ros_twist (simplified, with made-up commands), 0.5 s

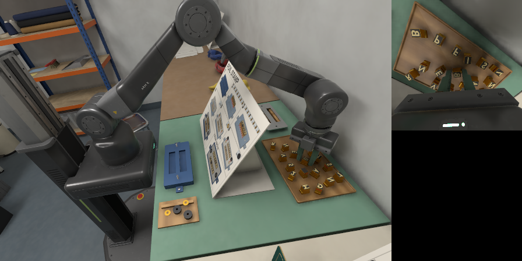R 701 -173 31, 0 0 -100, 63 -78 0, 26. Base. Camera 370 -568 541, -1 78 -62, 98 -10 -14

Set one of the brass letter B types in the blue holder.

twist: {linear: {x: 0.000, y: -0.001, z: -0.002}, angular: {x: 0.00, y: 0.00, z: 0.00}}
gripper: {position: 0.003}
cmd_vel: {linear: {x: 0.000, y: 0.000}, angular: {z: 0.000}}
